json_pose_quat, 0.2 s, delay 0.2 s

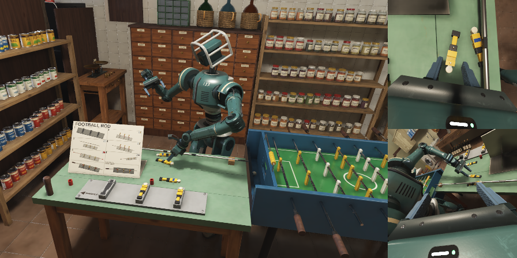R 316 -241 354, 10 93 -36, 89 -25 -38, 110. L 436 138 50, 28 -47 -84, -85 -53 1, 46. Base. Camera 1183 1322 927, -55 -71 -44, -80 60 4
{"right": {"position": [0.316, -0.241, 0.354], "rotation": [0.456, -0.716, -0.412, -0.332], "gripper": 0.110}, "left": {"position": [0.436, 0.138, 0.050], "rotation": [0.142, 0.838, -0.465, 0.248], "gripper": 0.046}, "base": [0.000, 0.000, 0.000]}

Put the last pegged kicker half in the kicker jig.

{"left": {"position": [0.440, 0.136, 0.034], "rotation": [0.144, 0.839, -0.465, 0.245]}}
